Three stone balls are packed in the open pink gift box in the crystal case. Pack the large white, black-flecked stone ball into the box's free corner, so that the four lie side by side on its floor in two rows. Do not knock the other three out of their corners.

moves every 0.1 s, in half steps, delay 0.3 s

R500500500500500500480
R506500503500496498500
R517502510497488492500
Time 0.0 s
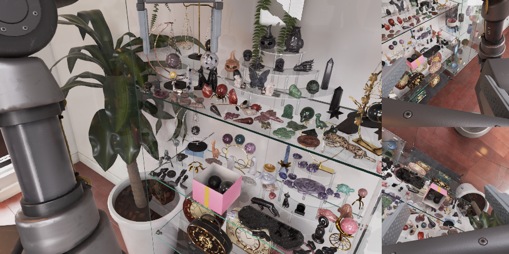C530 R496530375500600500401500490110e448508331 L384525360590543506496522403110e282546352

R526506517494482489500
R533508524494478487500
R538508527494472483500
R540508529493468481500
R536508531493468481500
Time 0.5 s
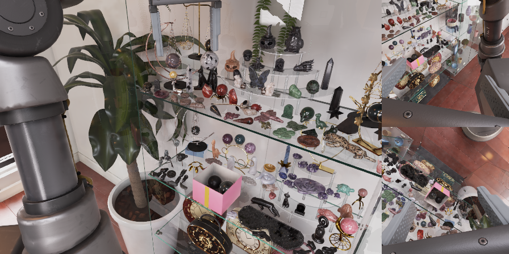C530 R502531380509600497403508475090e449509333 L384525360590543506496522403110e282546352

R535508534494468483500
R535510536494468483500
R533512538494468483500
R529512538494468483500
R527510539496468482500
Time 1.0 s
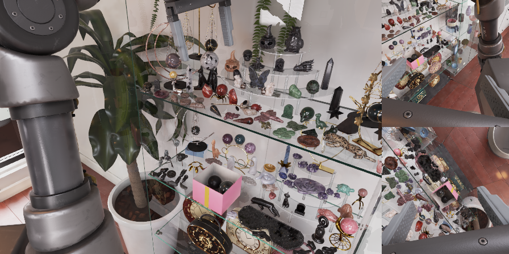C530 R510534388525597496416520450090e451510338 L384525360590543506496522403110e282546352

R525510539496466484500
R523510539496466484500
R522512542496466484500
R520512544496466484500
R518510544496466486500
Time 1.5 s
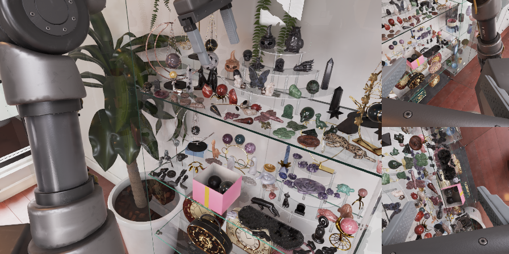C530 R518537400541591502442528424090e453510340 L384525360590543506496522403110e282546352

R516512544496466486500
R514512545496466486500
R514512545496466486500
R512512547498464488500e500502502
R510512547498464488500e497502504
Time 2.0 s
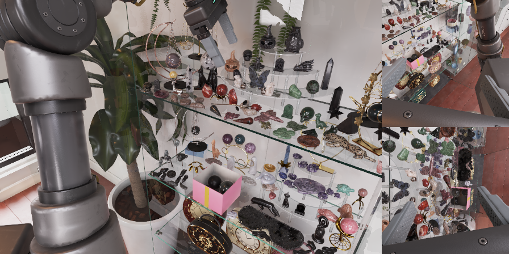C530 R522540412550586513472530409090e455511341 L384525360590543506496522403110e282546352

R506512546498466488500
R504510546498466488500
R504512548496464488500e502506514
R502512548496464488500e500508518
R500512548497466490500e502508518
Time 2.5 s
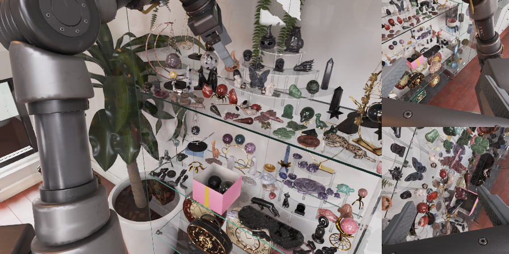C530 R524543423553581526503529404090e455511343 L384525360590543506496522403110e282546352

R498512549499464490500e507508519
R498512549499464490500e507510521
R496510549499464490500e509510523
R495510551499464490500e509510525
R492510549499464490500e511512525
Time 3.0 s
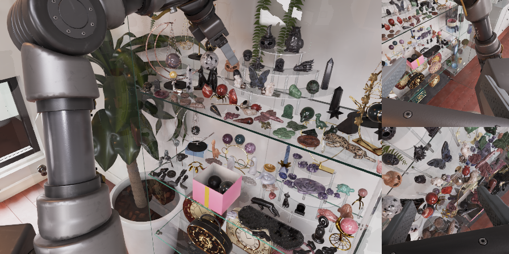C530 R524547436549577541537524410090e456514349 L384525360590543506496522403110e282546352

R490510550498464488500e512514527
R488510548498464488500e514516526
R488510548499464490500e518516526
R486508546499466490500
R484508547499466490500
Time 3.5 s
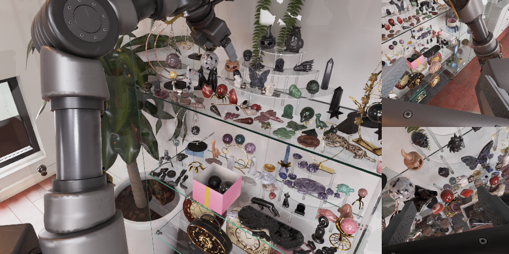C530 R522549450541573555567517427090e459518356 L384525360590543506496522403110e282546352

R482508547500464488500
R480506547500464488500
R478506545500466488500
R479506539501470490500
R482502531503474490500
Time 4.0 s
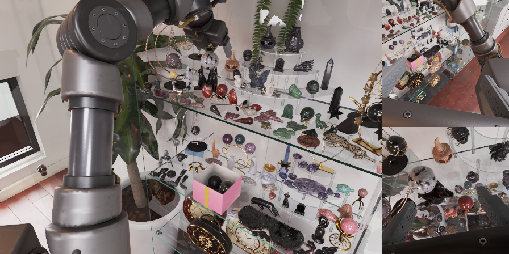C530 R517552462529570566588509453090e465521362 L384525360590543506496522403110e282546352

R487502522503480492500
R488500516501486496500
R493500509502492498500
hold
hold
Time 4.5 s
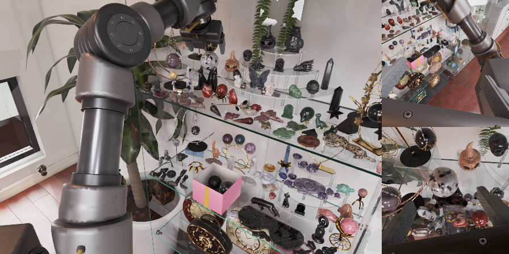C530 R513553470519567572596501473090e469524366 L384525360590543506496522403110e282546352

R500500502500500500488
R504512514
R510526527
R517540540
R520546548
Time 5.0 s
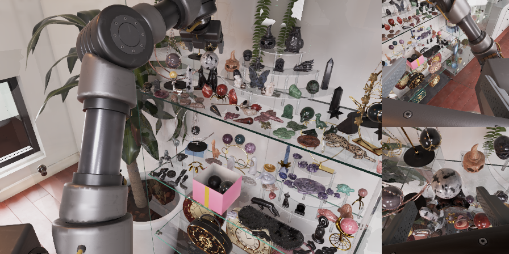C530 R512553472519567572597501474078e469525367 L384525360590543506496522403110e282546352

R518544544
R511534535
R507522525
R504514516
R501506508
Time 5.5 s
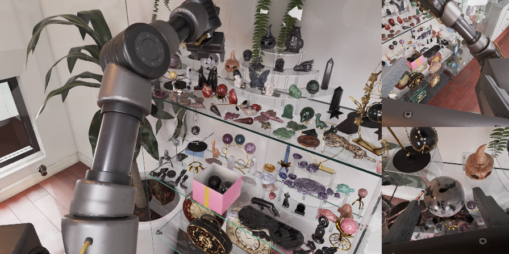C530 R517564483519567572597501474078e476534376 L384525361590543506496522403110e282546352

hold
R500500500
R500500498500500500460
R500500498500500500460
R500500500500500500460
R500500500500500500460
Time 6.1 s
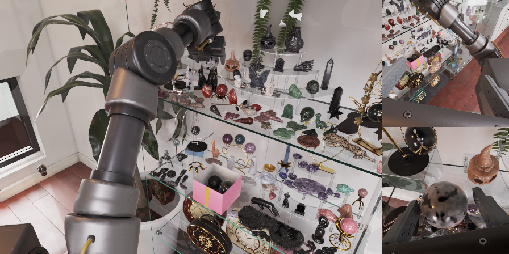C530 R517566485519567572597501474078e477536378 L384525360590543506496522403110e282546352

R500498500500500500490
R500486498500500500490
R497472496500500500490
R490460489
R485454482
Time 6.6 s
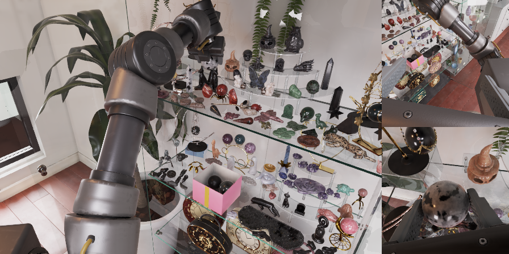C530 R517566485519567572597501474063e478536377 L384525361590543506496522403110e282546352

R488466485
hold
R500498500
hold
hold
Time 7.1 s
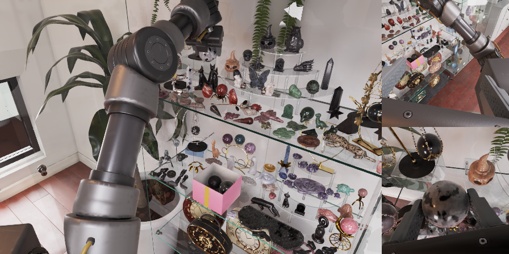C530 R515558482519567572597501474063e478534375 L384525360590543506496522403110e282546352

hold
hold
hold
hold
R487500478498504500500
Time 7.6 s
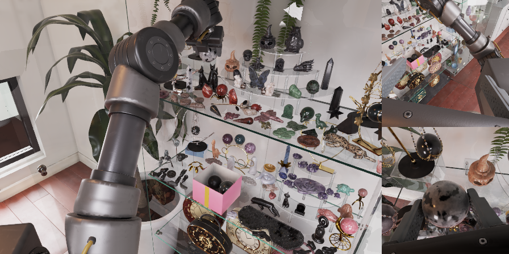C530 R515558483519567572597501474063e478534375 L384525360590543506496522403110e282546352

R472502455494508503500
R457502431493508505500
R450506414493506509500
R451512406498504512500
R457522403498502516500
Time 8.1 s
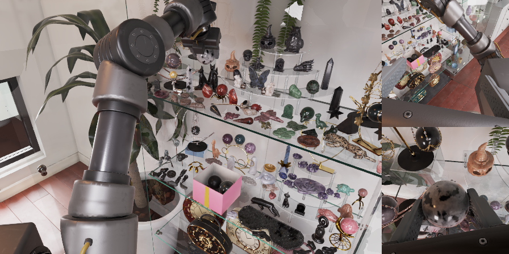C530 R509560473520570569595503470063e468528370 L384525361590543506496522403110e282546352

R461532404500500518500
R464540408503496520500
R464550412505496520500
R467562418505496520500
R472574427502498516500
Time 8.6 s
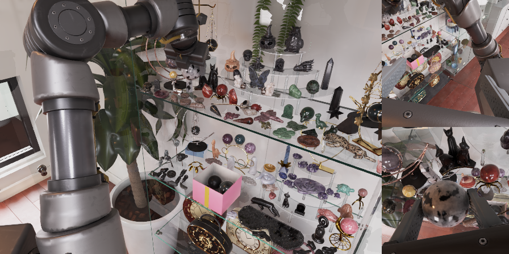C530 R499567450510572569594516469063e450518355 L384525361590543506496522403110e282546352

R478586440500502514500
R486596457499504508500
R490602467499506504500
R497604478496508503500
R502606486496510499500
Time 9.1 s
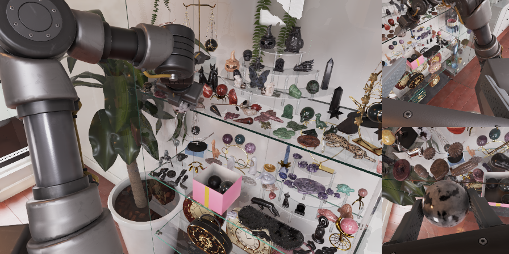C530 R493588432501571571591529470063e444517351 L384525360590543506496522403110e282546352

R511606494495512495500e494544561
R516606500497514492500e495552567
R527602506499516490500e491564572
R538598513500516486500e488578576
R549592522502518484500e486588575
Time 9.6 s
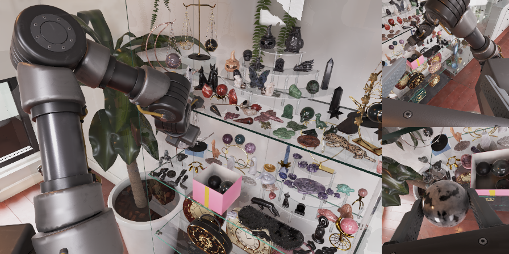C530 R494617429509573568588526460063e442527366 L384525360590543506496522403110e282546352

R558582529504518483500
R567570533502518486500
R571560537498518488500
R568544537497516494500
R555532533496514499500
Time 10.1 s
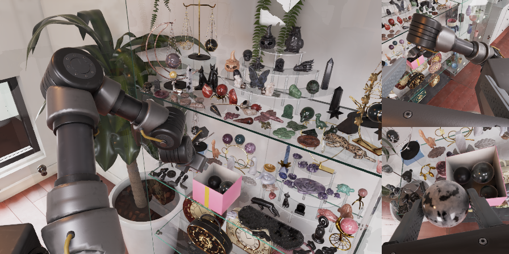C530 R508641436529569566583515447063e440551385 L384525361590543506496522403110e282546352

R540518525496510503500e530520516
R528510516496506503500e530508510
R515500508498504502500e517500504
Re504500501
hold
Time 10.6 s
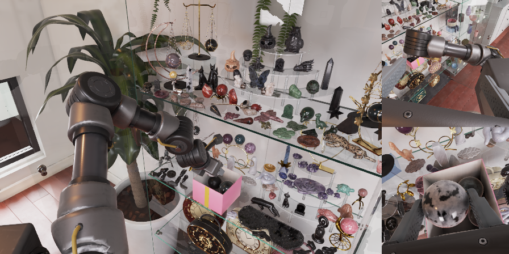C530 R522650444537572559577512437063e446561393 L384525361590543506496522403110e282546352

hold
hold
hold
R500510500493502505500
R498524498485502512500
R498542498480504517500
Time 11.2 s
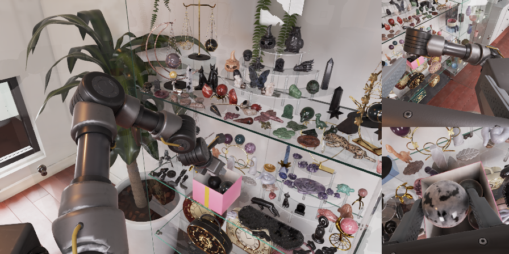C530 R522650444537572559577512437063e447561393 L384525361590543506496522403110e282546352

R498554498478504519500
R498558500482504517500
R496554499487502512500e517546518
R494544499
R492532499498500502500
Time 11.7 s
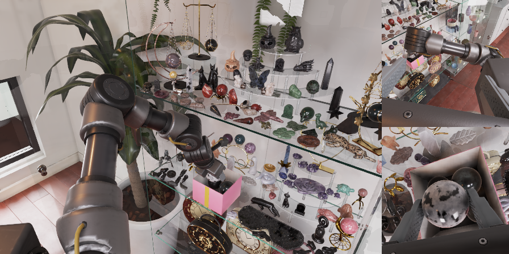C530 R521661444528584545573512433063e455566396 L384525361590543506496522403110e282546352

R490520499
R494512499
hold
hold
hold
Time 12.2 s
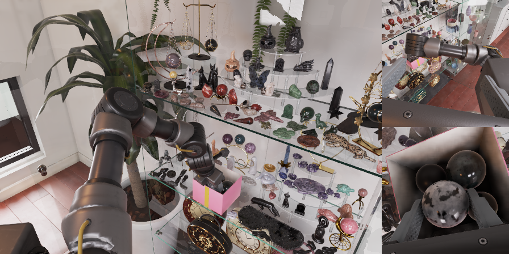C530 R520671445525588541572512432063e455573398 L384525361590543506496522403110e282546352

hold
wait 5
R498498498498500500510
R500498498498500500504
R502490500
R502478500
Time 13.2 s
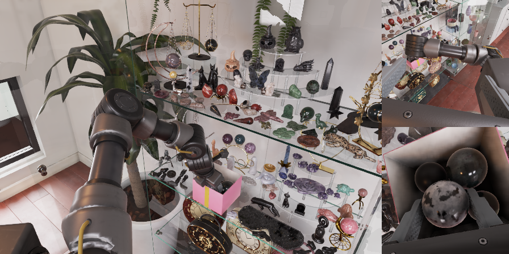C530 R520671445525588541572512432063e455574398 L384525361590543506496522403110e282546352

R504464499502500498500
R504448497
R499434492507498495500
R494426485515498488500
R480428472520496483500
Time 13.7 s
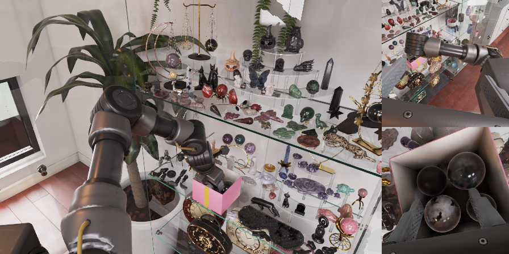C530 R520666444525587541572511432067e454569397 L384525360590543506496522403110e282546352

R466430456524492481500e433456467
R458438445522490485533
R462448444517492490500
R469460452509492495500
R475472461504494499500
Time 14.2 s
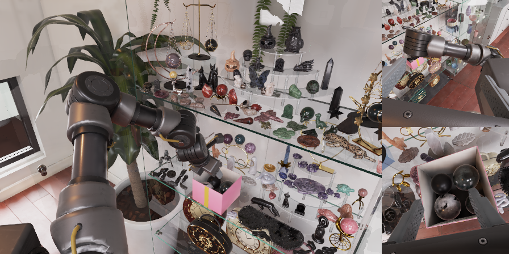C530 R515647437533576556577513437067e440557389 L384525361590543506496522403110e282546352

R482482474502496500500
hold
hold
hold
hold
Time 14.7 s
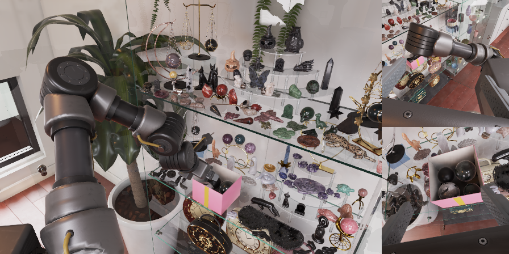C530 R508638426533570563581514443100e436550384 L384525360590543506496522403110e282546352

hold
hold
R502500500
hold
hold
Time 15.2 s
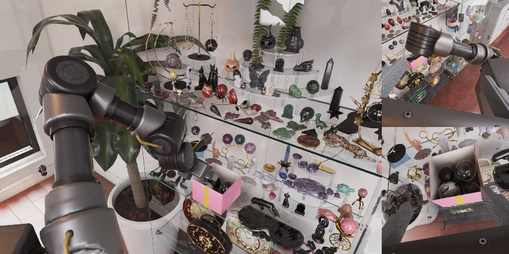C530 R509638426533570563581514443100e436550384 L384525360590543506496522403110e282546352

hold
hold
hold
hold
hold
hold
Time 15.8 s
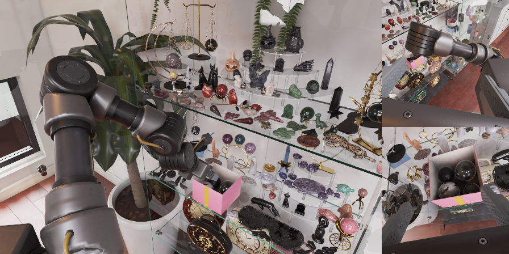C530 R509638426533570563581514443100e437550384 L384525360590543506496522403110e282546352

hold
hold
hold
hold
hold
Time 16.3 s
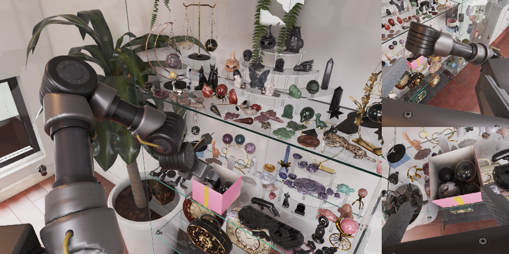C530 R509638426533570563581514443100e437550384 L384525360590543506496522403110e282546352

done
